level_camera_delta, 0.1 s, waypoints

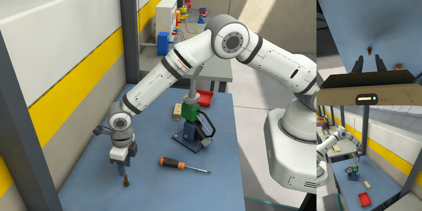R -115 654 599, 0 100 0, 25 0 97, 36. Base. Camera 744, 0 55 84, 100 0 0

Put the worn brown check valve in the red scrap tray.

R500505501500500499500 B499500500
